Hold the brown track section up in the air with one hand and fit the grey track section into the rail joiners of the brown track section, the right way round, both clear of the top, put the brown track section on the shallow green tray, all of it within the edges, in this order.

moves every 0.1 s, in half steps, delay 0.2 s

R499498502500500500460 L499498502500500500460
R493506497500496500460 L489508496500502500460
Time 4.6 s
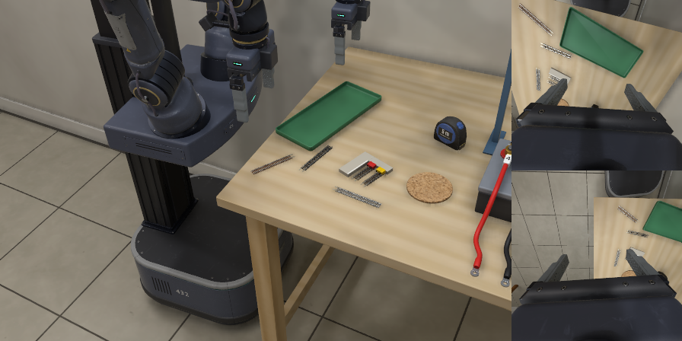C539 R490659491500600500542500591110e423604533 L543678566500600500542500591110e508610635

R483520487499492502460 L473520486500508500460
R473532475500478504500 L455532472501524503500
R470540467502460507460 L443540464504544506500
R470542467503446510460 L438542461507560509460
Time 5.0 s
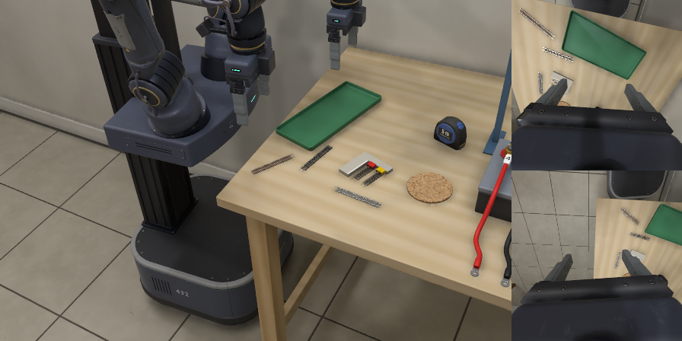C539 R487662489499600500537500593087e423604533 L539681563500600500546500589103e507610634

R471536470502442511466 L443536465509570510460
R474530473500440511500 L448530468510574508469
R479526477498440512500 L453526472511574506500
R481526478496436511500 L456524470511576506500
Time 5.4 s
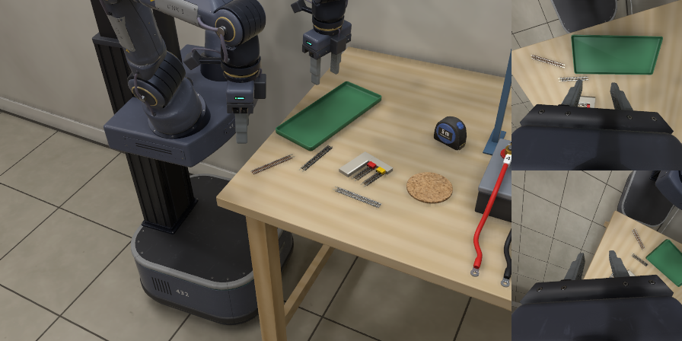C539 R481671482491600501499499600039e425605531 L527689555495600508581499559045e509614626

R483526478494438511500 L459522472511576504500
R483524478494440511500 L461522472513574501500
R483524478494438511500 L461524472513576499500
R483524478493438508500 L460526470513576499500
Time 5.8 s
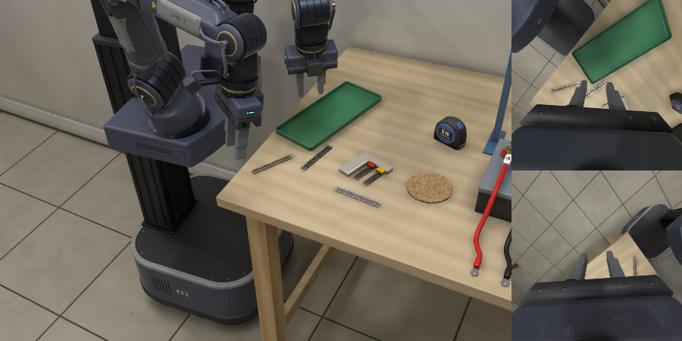C539 R477677476485599492455500589036e426605530 L518695548499598518600500507036e509619615

R484524479491440507500 L458528469512574496500
R484524481489438507500 L457532467511574493500
R484526479489438507500 L454538463509576493500
R483528478490438505500 L452548463507572492500
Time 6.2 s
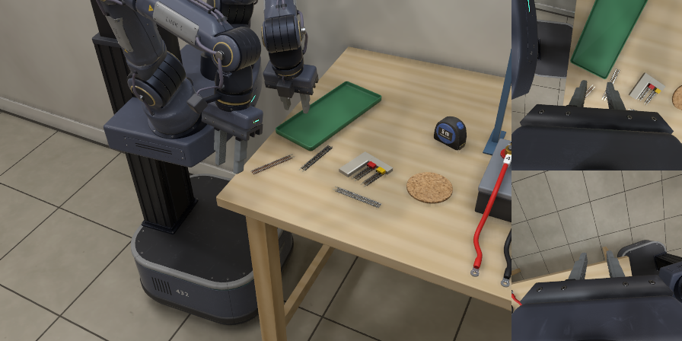C539 R474683471485597480420500560036e424605531 L509701541513596525588500453036e505625604

R481532478488440504500 L450560462507566492500
R476536474489444502500 L453574467505550493500
R473540470489450500500 L462586475502528494500
R475536476492464499500 L478576485499510497500
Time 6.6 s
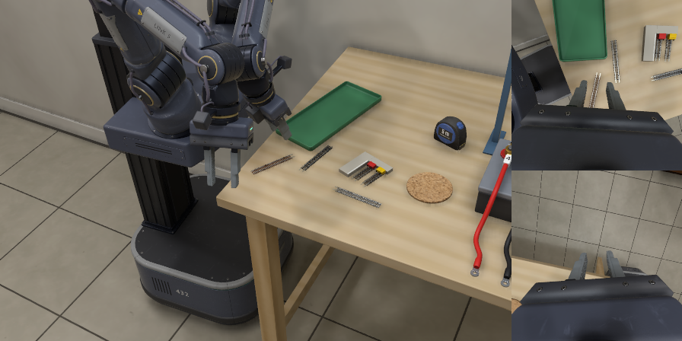C539 R470690466493594467402500519036e420604533 L499712533530593520553501415036e498630595

R481526482496480500500 L489556494e501530479
R488512491 L497526501
R494504498 L499510502500500500500
hold
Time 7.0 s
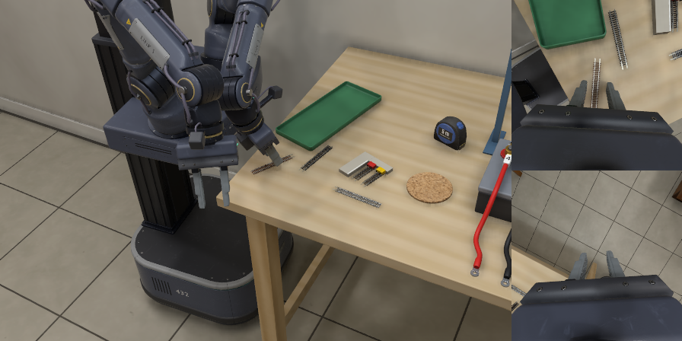C539 R466697461501593462400500496036e418604534 L495727530533593518547500412036e495637588

hold
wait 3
R499496504 L500498504
hold
L499498504
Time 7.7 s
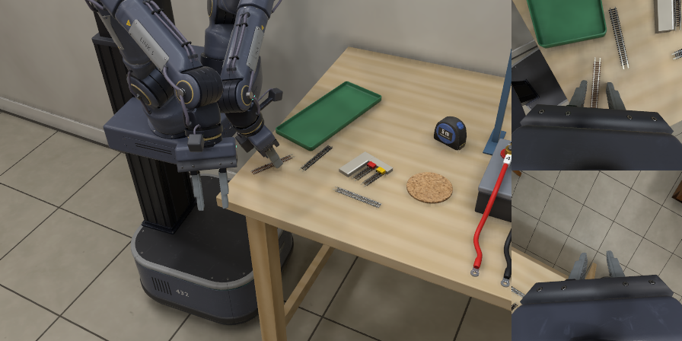C539 R465697460501593462400500497036e419604534 L495727530533593518547500411036e495638587

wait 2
L499498502500500500490
L497498503
L495500502
L493502502
L496504500
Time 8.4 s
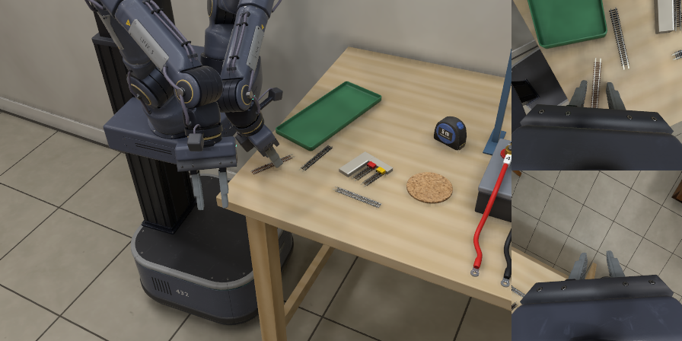C539 R465697460501593462400500497036e418604534 L495727530533593518547500412032e495638587

L497506501
L499508502
L499508504
L499506504
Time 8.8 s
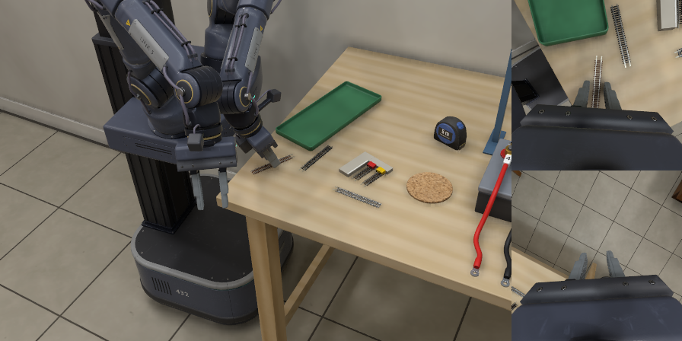C539 R465697460501593462400500497036e418604534 L494728530533593518547500412026e495639587

L499504502
L499498502
hold
hold
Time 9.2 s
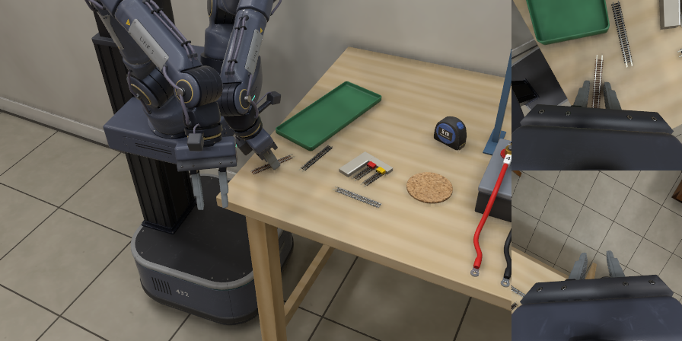C539 R465697460501593462400500497036e418604534 L494730530533593518547500412026e495639586

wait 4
L499496502
L499496502498500499486
L499496502
hold
hold
hold
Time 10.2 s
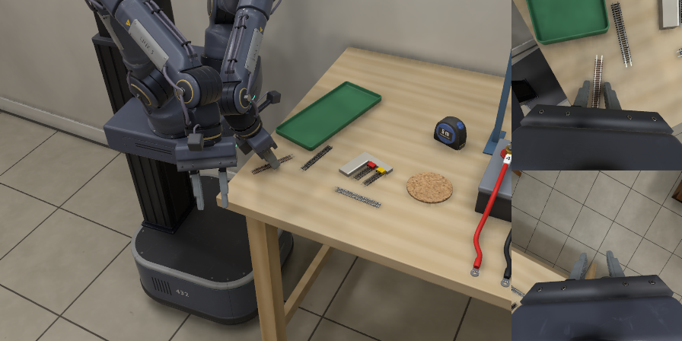C539 R465697460501593462400500497036e418604534 L494729530534593517547499412026e495639587

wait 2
L499500502
L499502502
hold
L499502504500500500488
hold
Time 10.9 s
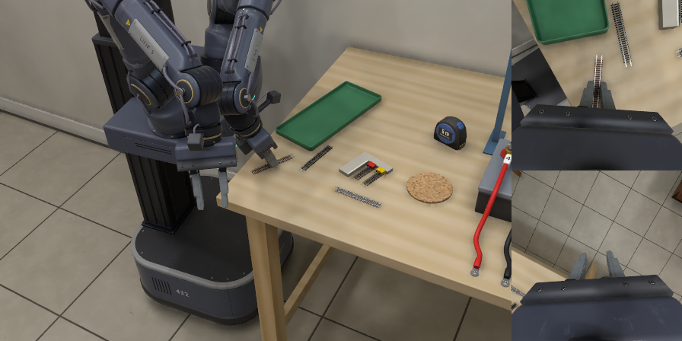C539 R465697460501593462400500497036e418604534 L494729530534593517547499412012e495639587

hold
hold
hold
hold
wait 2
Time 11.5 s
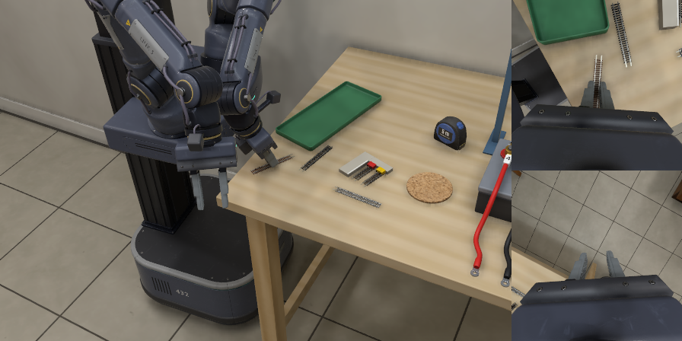C539 R465697460501593462400500497036e418604534 L494729530534593517547499412010e495639587

L502480505
L510456508500498500500
L533434519499492502500
R502498505 L556430534499484502500
R521504512500498500500 L573444545500470500500
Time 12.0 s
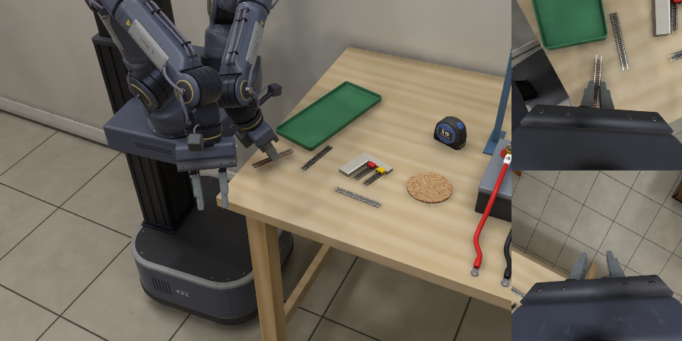C539 R465697460501593462400500497036e418604534 L496723531533593517548499412009e495636588

R543512523500496500500 L582462550501458498500
R573516534500488500500 L582478548502448501500
R594516544500478500500 L580486549500440500500
R604514548500468500500 L576492548500436500500
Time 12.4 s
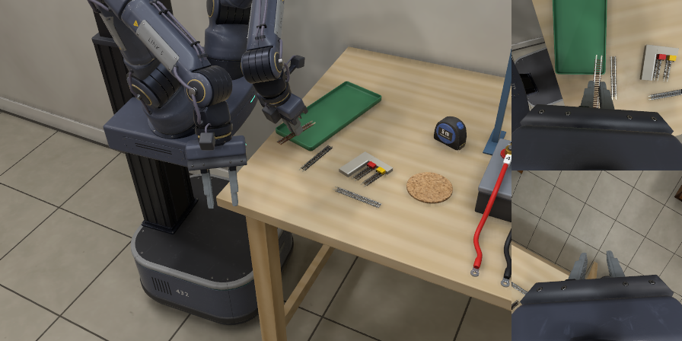C539 R472699463502593463400500494036e420605533 L512713540528593525568500426009e502630597

R602510547498460499500 L571494544500436500500
R605510550500454500500 L573496545500434500500
R603508550501452498500 L571498544500434500500
R605510550501450498500 L573498545500434500500
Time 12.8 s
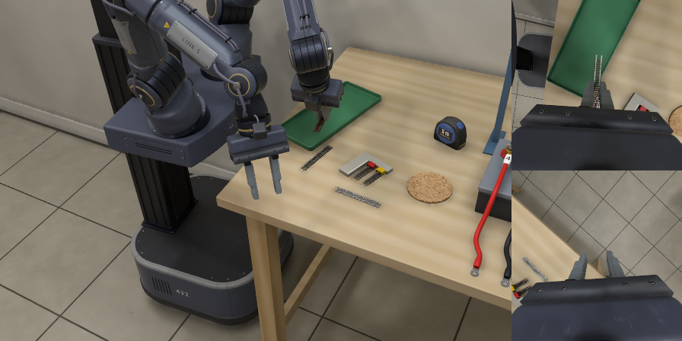C539 R494702473511593464405499469036e428606528 L528711549513593535594500466009e511630602

R603512550500450500500 L573498545502436501500
R601516549500454500500 L577498546500440500500
R601524549501456498500 L582498548501446498500
R596536547501464498500 L581492546501458498500
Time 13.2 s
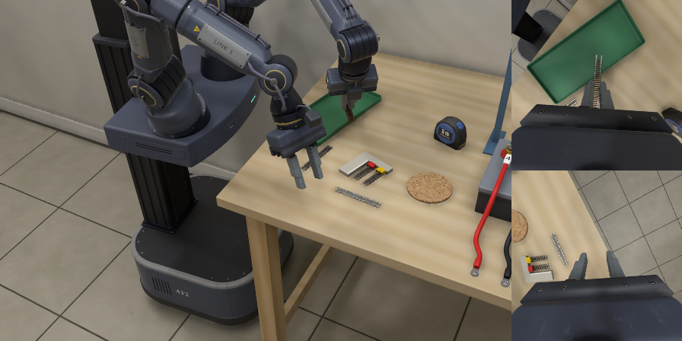C539 R517705483523593471422499437036e438609524 L544711559494593537599500514009e519634607

R588550544501472498500 L578490542500470500500
R572566536498484499500 L559490535500482500500
R550576525498492499500 L538492525
R525562514 L515494510
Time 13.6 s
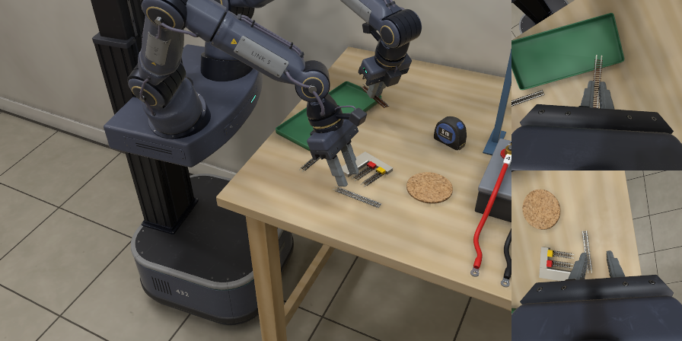C539 R537714492529593478440500420036e453616519 L561710568484593534591500542009e527638611

R507544505
R499518502
hold
R497498501
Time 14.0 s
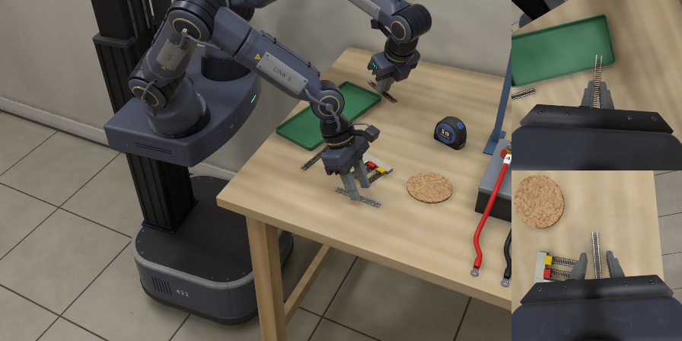C539 R542727495530593478441500419036e464622517 L565709570484593534590500543009e529639612

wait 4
R497498501 L497500501
hold
hold
hold
R500500500500500500490
R500504500
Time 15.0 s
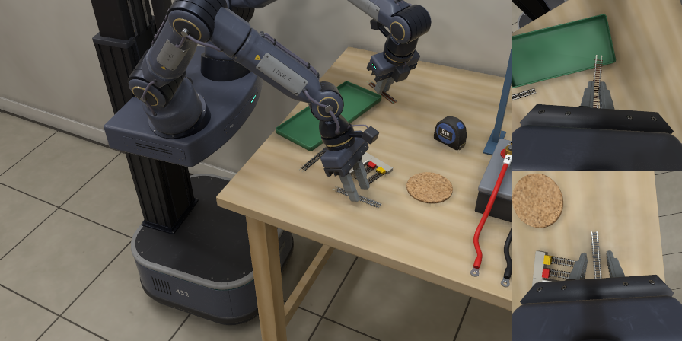C539 R542727495530593478441500419036e464622517 L565709569484593534590500543009e529640612

R500506500
R499508502
R497508501
R499506502
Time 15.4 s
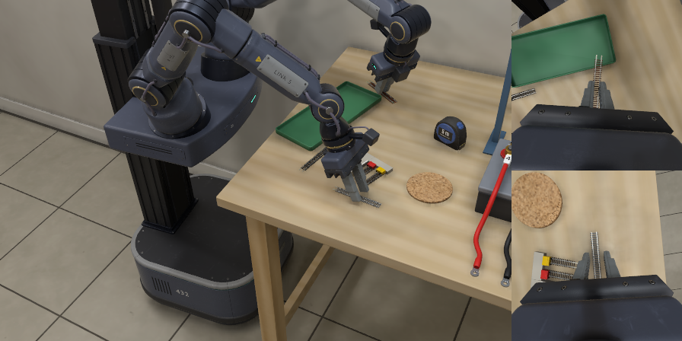C539 R542728494530593478441500419026e465623517 L565709569484593534590500543009e529640612

R499504502
R499502502
R497502501
R499498502
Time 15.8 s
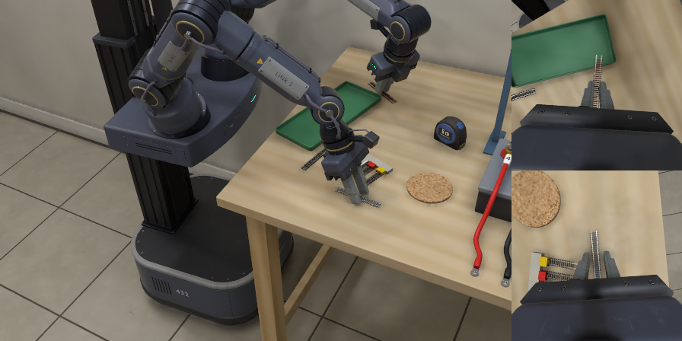C539 R542730494530593478441500419026e465623517 L565709569484593534590500543009e529640612

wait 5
R497496501
R497494501500500500487
hold
hold
hold
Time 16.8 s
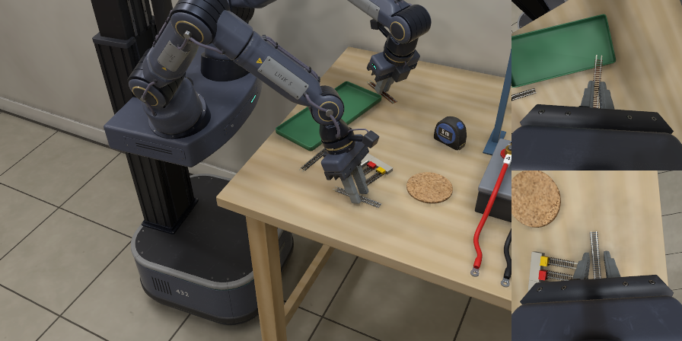C539 R542729494530593478441500419026e465623517 L565709569484593534590500543009e529640612

hold
hold
hold
R499500502
R499502502
hold
hold
R499500502500500500487
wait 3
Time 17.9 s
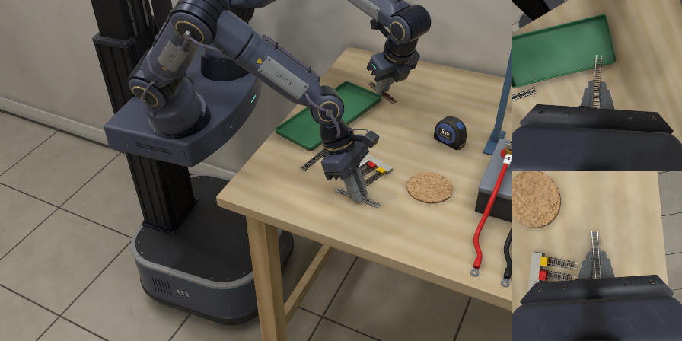C539 R542729494530593478441500419013e465623517 L565709569484593534590500543009e529640612

hold
hold
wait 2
R498478506 L497498501500484500500
R498454510500504500500 L496498500500464500500
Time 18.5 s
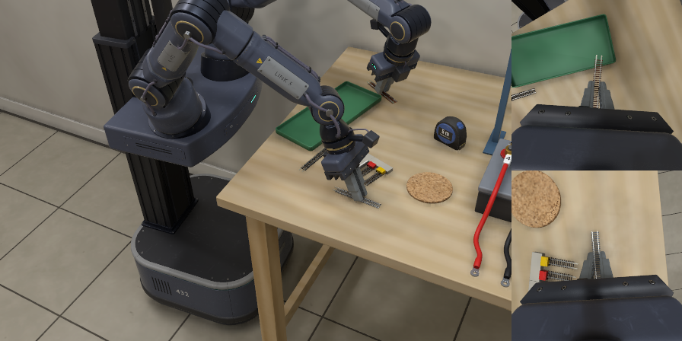C539 R542729494530593478441500419010e465623517 L565709569484593534590500543009e529640612

R501442520500526500500 L496498500500444500500
R501444526500552500500 L494498498500430500500
R501456526500568500500 L495498496500422500500
R497472518500574500500 L496498494498422499500
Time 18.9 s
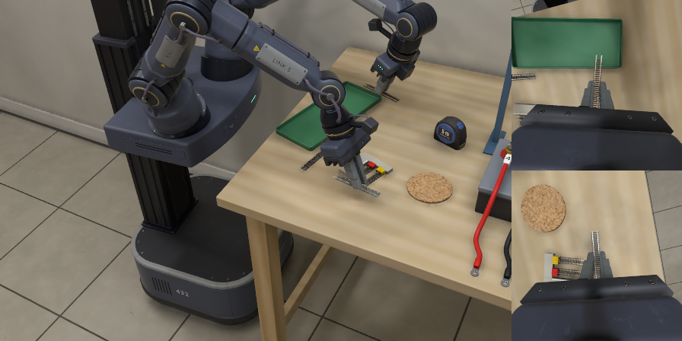C539 R542720497527593475431500428010e463620520 L564709569474593528573499568009e530641613

R496482516500578500500 L497498492498422499500
R495484518500580500500 L494500493500420500500
R495486518500578500500 L495498492500422500500
R495488518500578500500 L497498492500422500500
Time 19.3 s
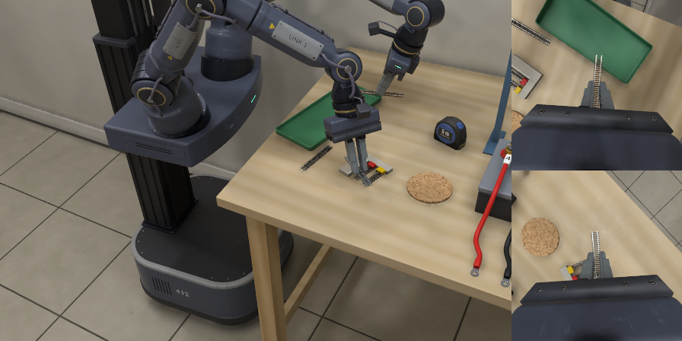C539 R542714501510593464403500475010e469617530 L563709567464593509523500597009e532639617

R495490518500578500500 L498498493500420500500
R495490518499578502500 L498498493498420499500
R495490518500578500500 L499498491498420499500
R495492519502580501500 L501498492500422500500
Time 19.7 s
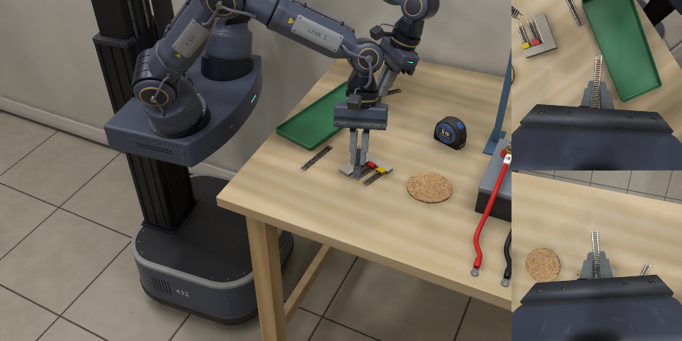C539 R541712504489593465405500532010e478620537 L563709565464593488465499594009e531633625

R495494519502578501500 L500498494500426500500
R497494520500578500500 L501496492500432500500
R497492520500578500500 L496496488500454500500
R499494521500578500500 L491498484500478500500
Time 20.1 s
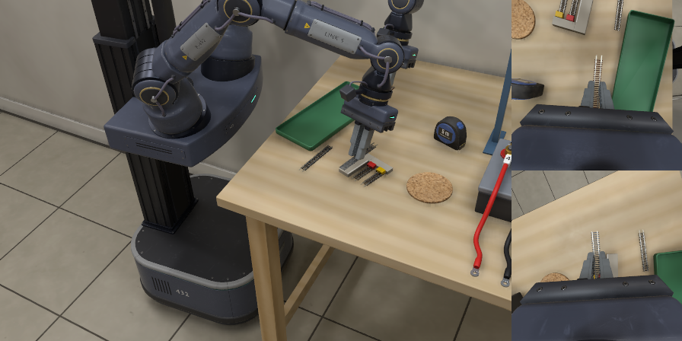C539 R540711508471593478439500579010e486626539 L563709563477593470420499560009e525624630

R499494519500576500500 L493500489500492500500
R500494522500578500500
R502494522501578498500
R502496522503578499500
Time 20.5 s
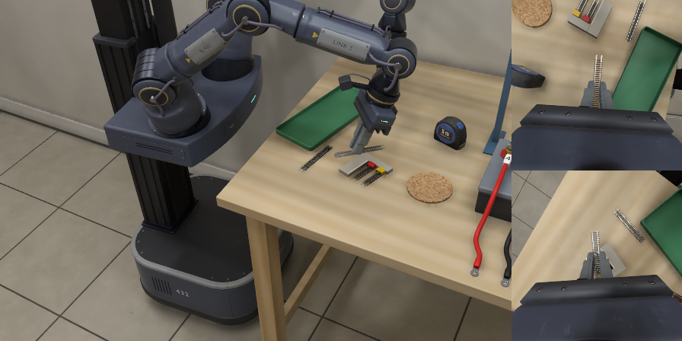C539 R541709513463593497493500600010e490632538 L563709561482593467411499546009e522621630

R502494522502580501500 L497498501
R504494523500578500500
R504494523500578500500
R505496521500578500500
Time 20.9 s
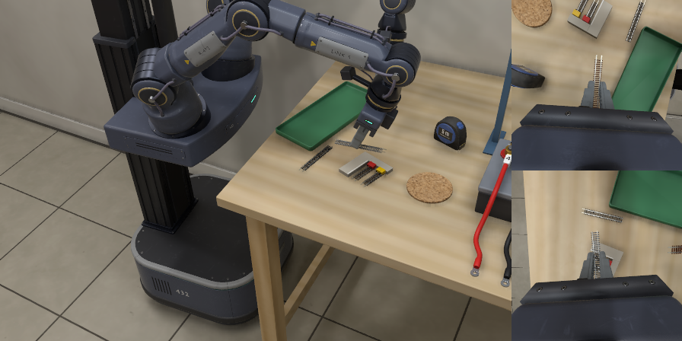C539 R542708517468593518548500587010e490633536 L562709561482592467411499546009e522621630

R507496522500578500500e483478504
R509496523501578498500e479472509
R509494523501578498500
R509494523500580500500
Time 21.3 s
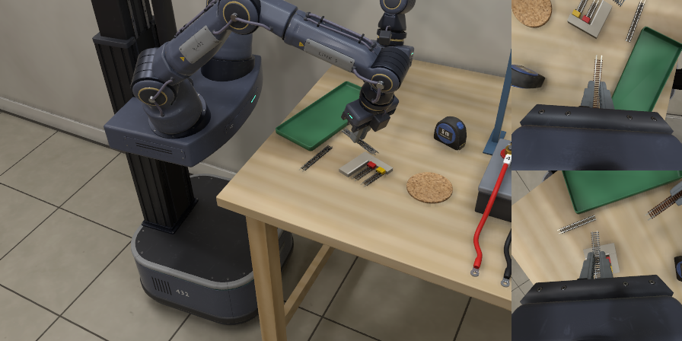C539 R543708522483593533589500546010e486629535 L562709561482593467412499547009e522621630

R510496525500578500500
R511498528500578500500
R513498533500572500500
R515500540500566500500
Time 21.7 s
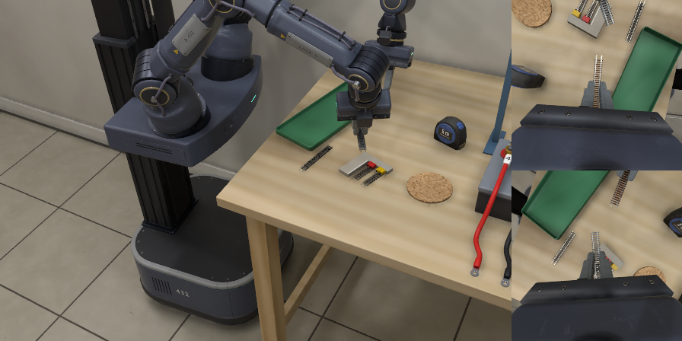C539 R545708527504593537599500490010e480622538 L562709561482593467412499547009e522621630

R513504539500540500500
R511506532
R507504520
hold
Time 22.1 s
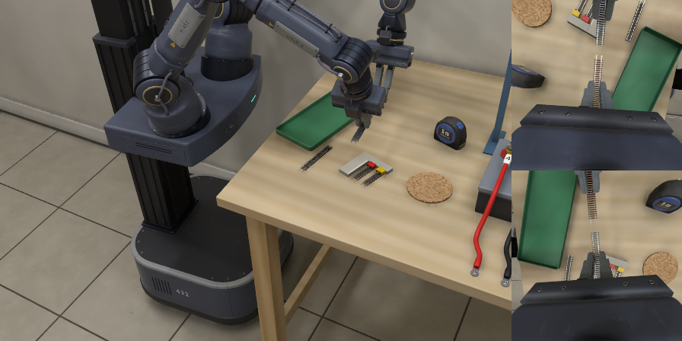C539 R549708535518593533588500453010e476616545 L562709561482593467412499547009e522621630

L497498501
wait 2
R499498504
R499498508
hold
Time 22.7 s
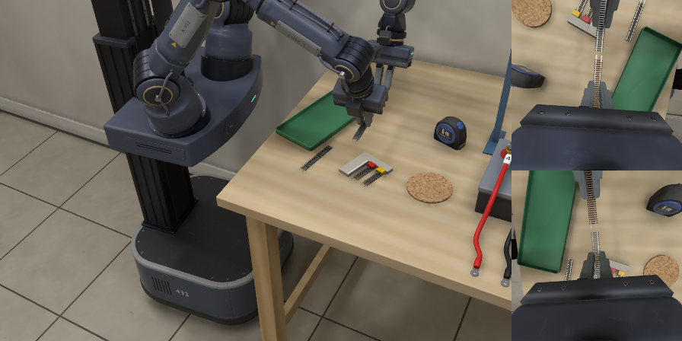C539 R549709536518593533588500453010e476616546 L562709561482593467412499547009e522621630

hold
R500498500
hold
hold
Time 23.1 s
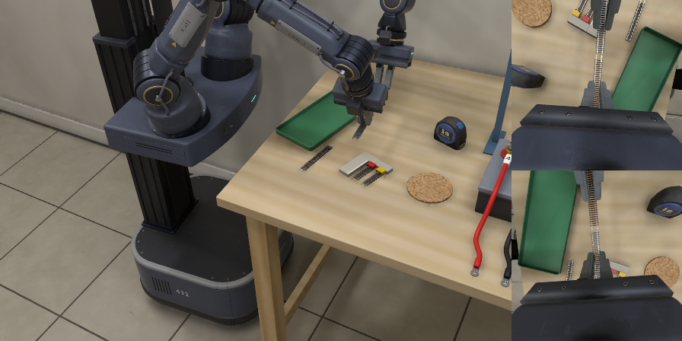C539 R550709537518593533588500453010e476616547 L562709561482592467412499547009e522621630

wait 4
R499498504
hold
R500500504
hold
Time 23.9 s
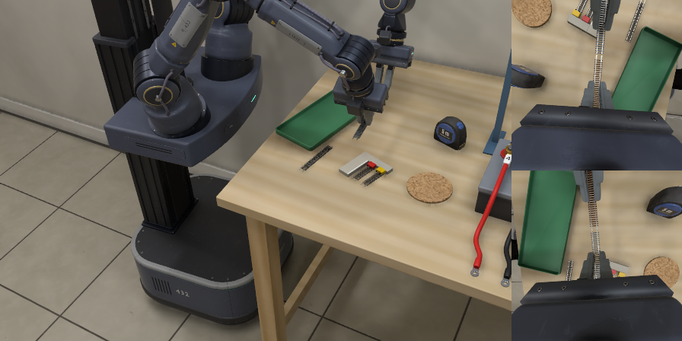C539 R550709537518593533588500453010e477616547 L562709561482593467412499547009e522621630

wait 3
R499500502
hold
hold
R499498504
hold
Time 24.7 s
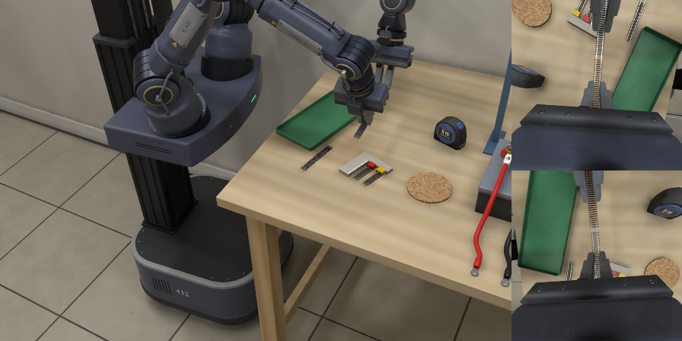C539 R550709538517593533588500453010e477616547 L562709561482593467411499546009e522621630

hold
R499498502
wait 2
R500498504
R502498507
R502498507
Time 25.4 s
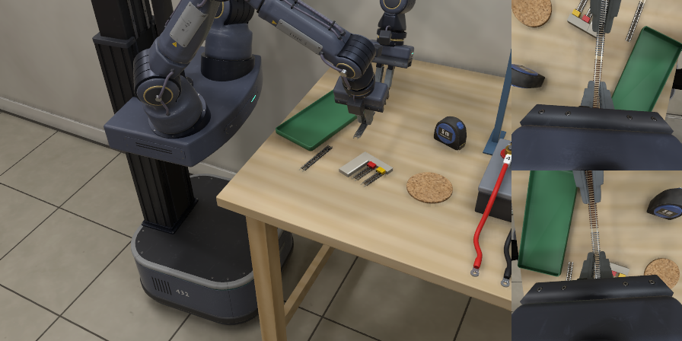C539 R550709538517593533588500453010e477616547 L562709561482593467412499547009e522621630

R502498507
R501498509
R503498510
R503498510
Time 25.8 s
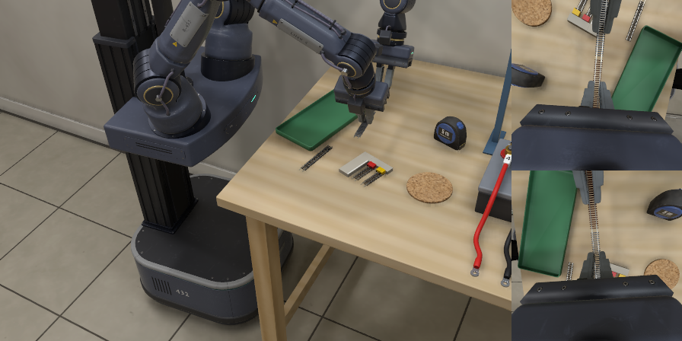C539 R551709539517593533588500453010e477616547 L563709561482593467411499546009e522621630

R503498510
hold
hold
hold
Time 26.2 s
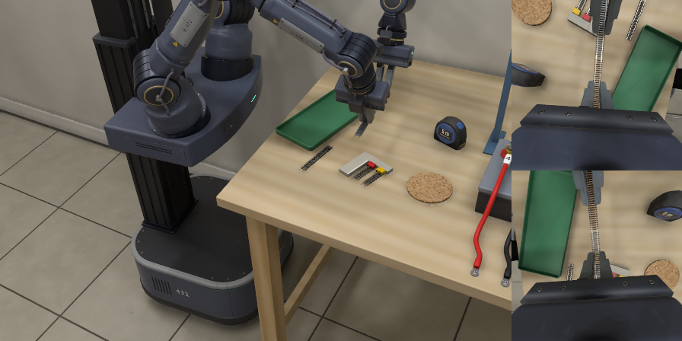C539 R551709539517593532588500453010e477616548 L563709561482593467411499546009e522621630

hold
R499498504
R497498501
R496498499
R497498497
hold
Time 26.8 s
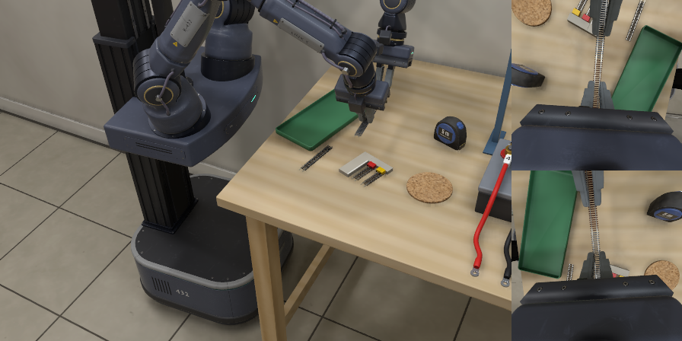C539 R551709540517593533588500453010e477616548 L563709561482593467411499547009e522621630

hold
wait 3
R498500499500500500518
hold
hold
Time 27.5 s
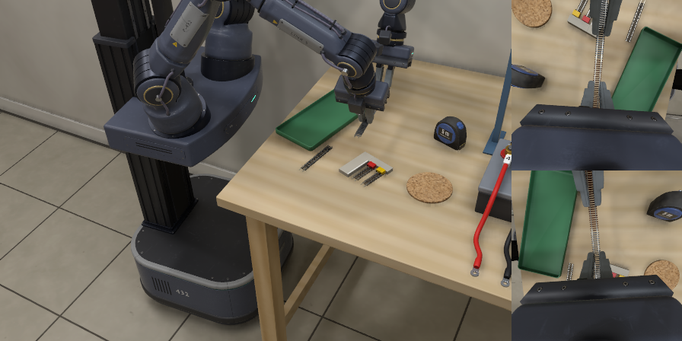C539 R551709539517593533588500453010e477616547 L562709561482592467411499546009e522621630

R497498501
R497498501
hold
hold
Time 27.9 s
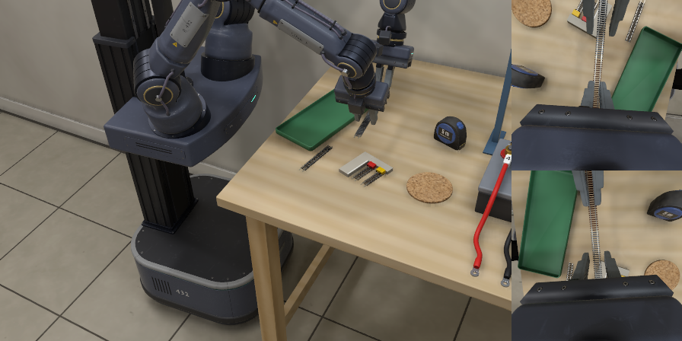C539 R551709539517593533588500453028e477617547 L562709561482593467412499547009e522621630

hold
R493478491
R484454479
R473434460
R461422445 L497500503
R455428438e461482483 L485504516500502500500
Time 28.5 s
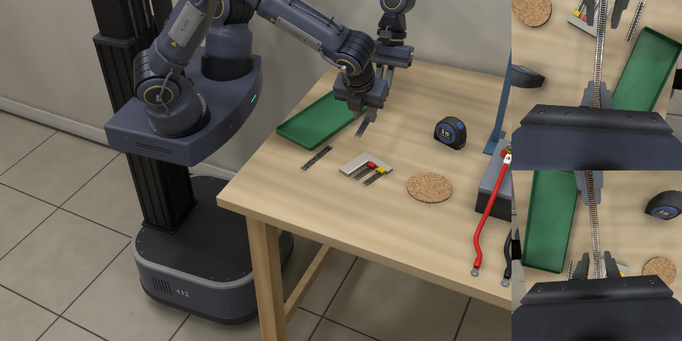C539 R549705537517593533588500453028e475615547 L562709561482592467412499547009e522621630

R454436440e465486485 L471508532500508500500
R465454457e477492487 L455506551498522499500
R478470474 L443504566500534500500
R489486489 L440508574500538500500
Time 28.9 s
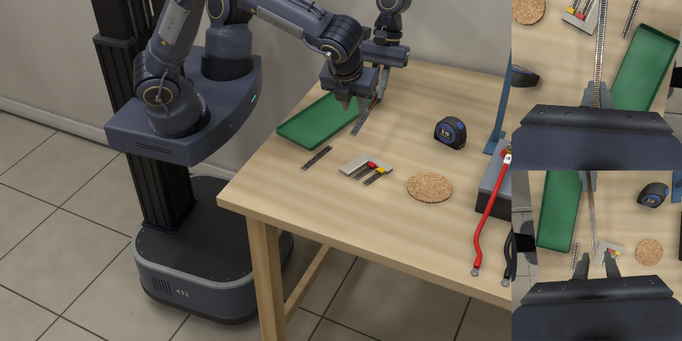C539 R541689524518593533588500453028e466610543 L559710564481592467413499549009e521620633

L439516571500536500500
L450536558500524500500
R499498502 L465554540502512501500
L481552523
